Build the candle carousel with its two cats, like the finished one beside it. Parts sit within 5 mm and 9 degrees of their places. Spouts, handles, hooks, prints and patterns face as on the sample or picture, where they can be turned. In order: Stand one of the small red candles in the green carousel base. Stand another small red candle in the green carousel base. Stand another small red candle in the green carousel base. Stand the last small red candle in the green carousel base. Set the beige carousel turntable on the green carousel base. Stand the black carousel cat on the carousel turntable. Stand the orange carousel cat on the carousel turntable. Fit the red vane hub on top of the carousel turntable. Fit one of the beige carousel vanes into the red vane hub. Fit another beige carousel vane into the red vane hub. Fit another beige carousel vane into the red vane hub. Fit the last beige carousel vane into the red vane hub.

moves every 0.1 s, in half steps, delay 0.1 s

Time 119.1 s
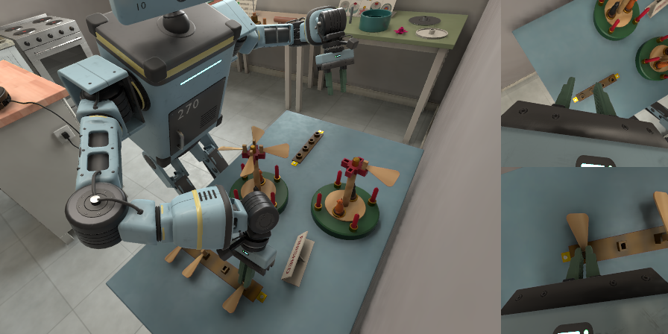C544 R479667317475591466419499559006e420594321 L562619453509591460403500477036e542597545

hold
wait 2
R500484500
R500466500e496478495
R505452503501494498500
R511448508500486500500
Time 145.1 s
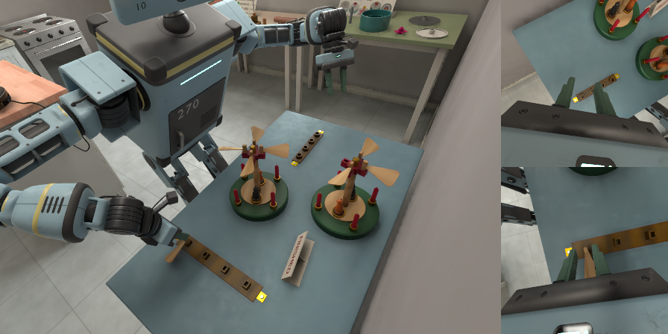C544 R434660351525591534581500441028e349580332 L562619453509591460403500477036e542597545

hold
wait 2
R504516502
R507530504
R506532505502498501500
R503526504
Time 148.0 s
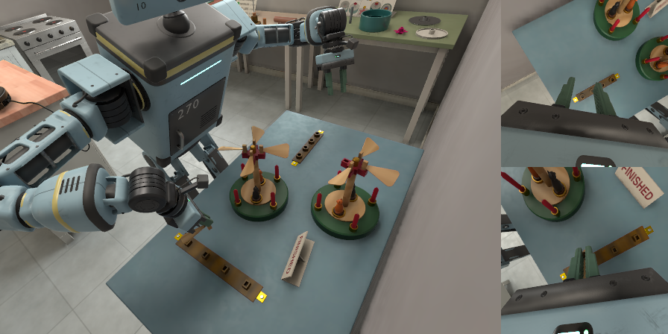C544 R457643349533591525559501419006e365584323 L562619453509591460403500477036e542597545

R590452497500538500500
R589454502500536500500
R590456504500536500500
R592456510500538500500
R590458513499538502500
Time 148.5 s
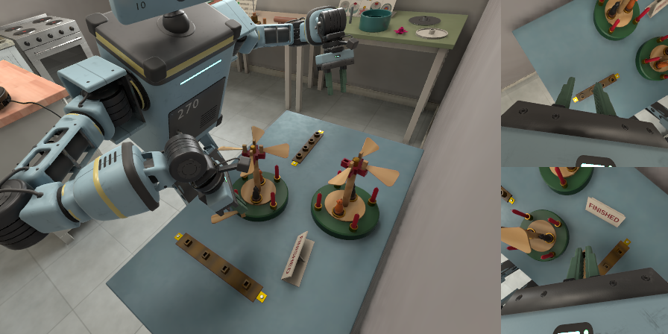C544 R484628348539592511525501403006e390584317 L562619453509591460403500477036e542597545

R590460518499536502500e605476505
R590462522500536500500
R588464526498538499500
R588468530500538500500
R586470534500536500500
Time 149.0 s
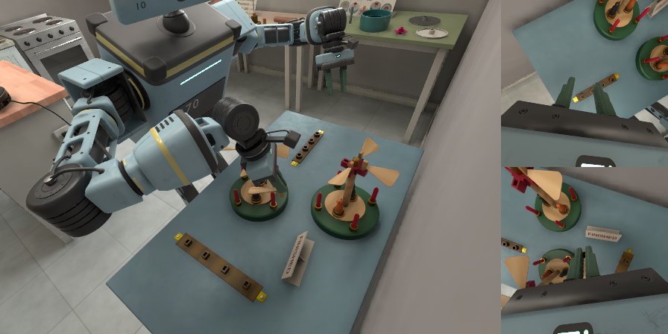C544 R507618352539592498493501400006e420578320 L562619453509591460403500477036e542597545

R583472539499536502500
R582476545499536502500
R583478548500536500500
R580480551500536500500e588474573
R579482552500536500500e582474581
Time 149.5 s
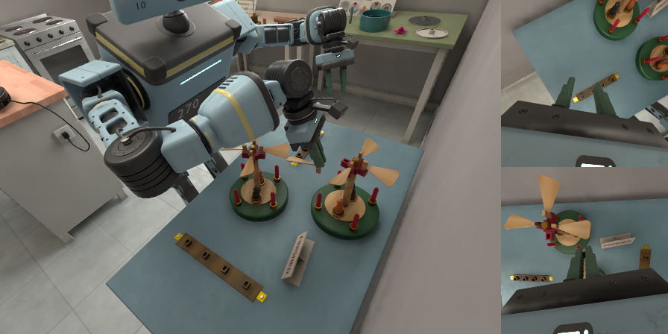C544 R533610364533593484456500410006e449572334 L562619453509591460403500477036e542597545

R572492551500534500500
R564504547500530500500
R543516529500520500500
R520524513
R506520501501502498500
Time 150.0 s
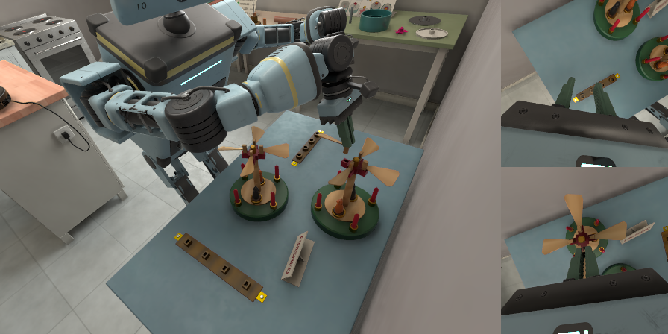C544 R551610377526593475432499427006e468569356 L562619453509591460403500477036e542598545

R501512498
R500506500
hold
hold
hold
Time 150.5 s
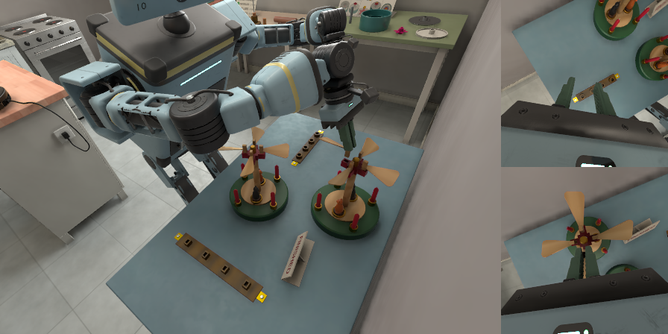C544 R551613377527593475431500427006e468571356 L562619453509591460403500477036e542598545

hold
R501506498
R501514498
R501516498
R500512500
R498510499
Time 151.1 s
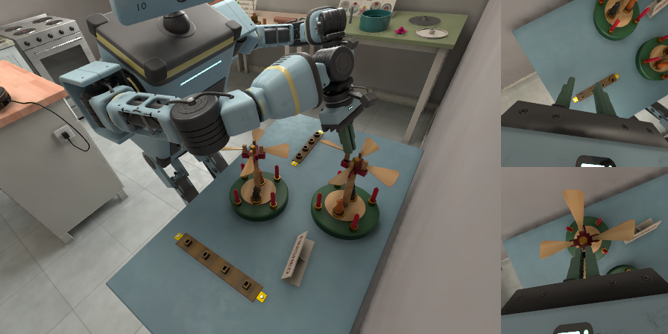C544 R552615377527593475431500427006e468572356 L562619453509591460403500477036e542598545

R498512499
R500514500
R500514500
hold
hold
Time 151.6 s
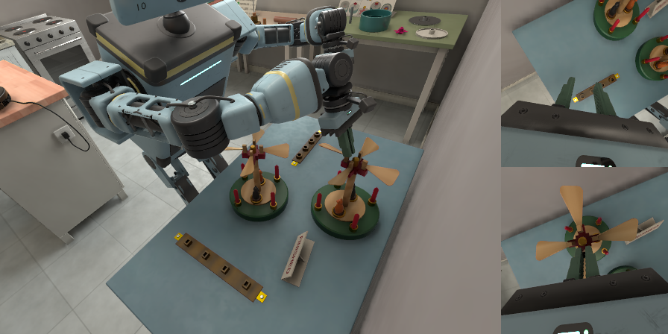C544 R551618377527593475431500427006e468573355 L562619453509591460403500477036e542598545

hold
R500508500496500498500
R500516500496500495500
R500522500496500495500
R499524502496500495500
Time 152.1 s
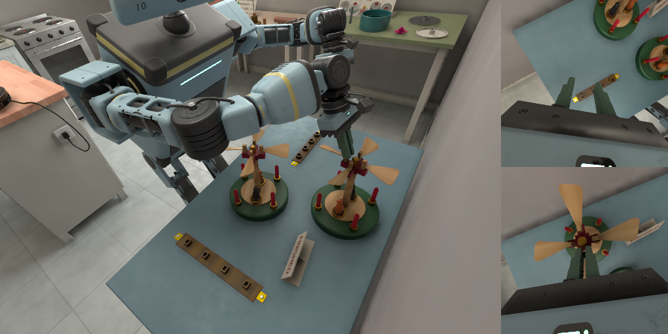C544 R551619377529592473431500427006e468574355 L562619453509591460403500477036e542598545

R499524502
R501528498
hold
hold
R505510496512500515500
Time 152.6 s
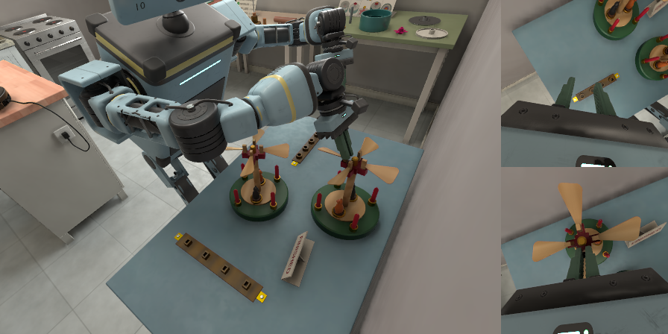C544 R551620377532590470431500427006e467575354 L561619453510591460403500477036e542598545

R505496494519500524500
R505496496510500512500
R499498502497500496500
R496500503495500493500
hold
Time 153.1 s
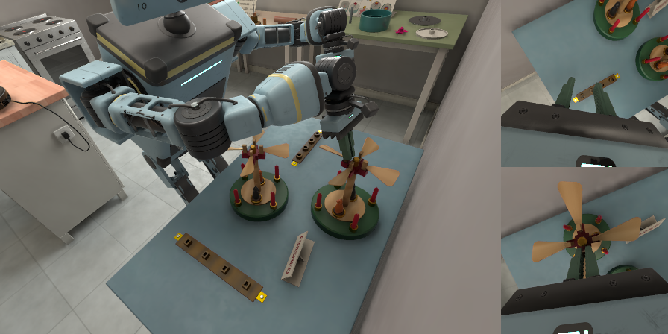C544 R552620377525594476431500427006e469574356 L562619453509591460403500478036e542598545

hold
hold
hold
R499500502500500500522
hold
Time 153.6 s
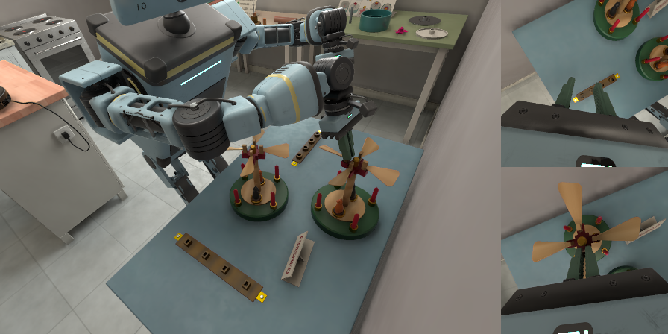C544 R552620377526593475431500427006e468574356 L562619453509591460403500477036e542598545

R500500500
hold
hold
R500500500
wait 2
R499484502500500500508
R495464504
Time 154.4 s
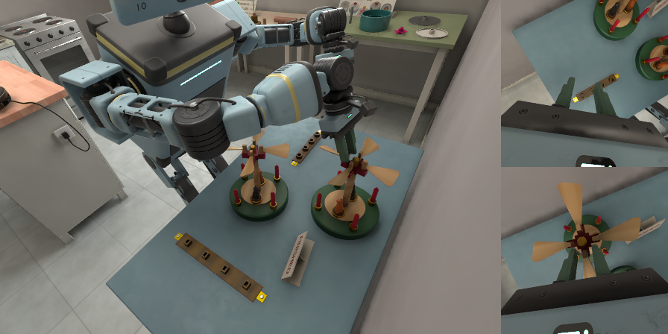C544 R551620377526593475431500427028e468574356 L562619453509591460403500477036e542598545

R485442503
R470432498
R445442485
R421462474
R408472468
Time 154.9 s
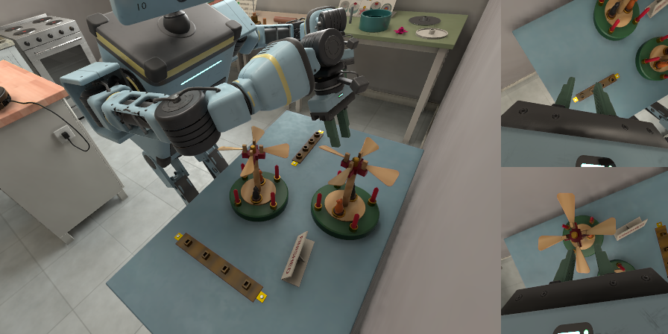C544 R542605375526593475431500427036e464567351 L562619453509591459403500478036e542598545

R407480467
R412492470
R423504475
R442508481
R464508488
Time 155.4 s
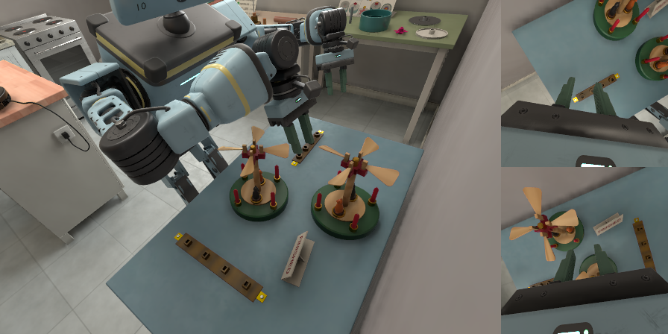C544 R519602367526593475431500427036e447566334 L562619453509591459403500478036e542598545

R483504493
hold
hold
hold
hold
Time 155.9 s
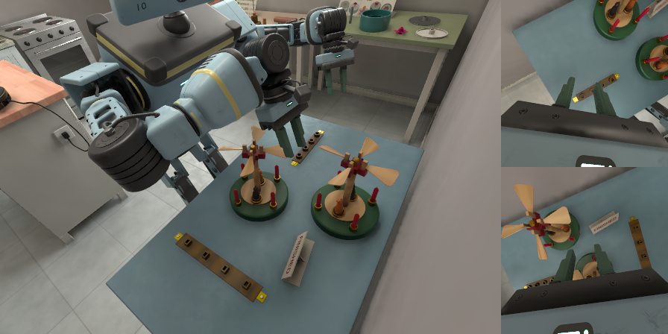C544 R516602366526593475431500427036e443567331 L562619453509591460403500477036e542598545

hold
hold
hold
hold
hold
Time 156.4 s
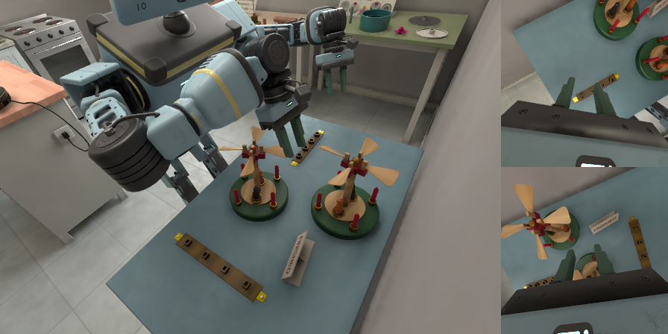C544 R516602366526593475431500427036e443567331 L562619453509591460403500477036e542598545

done
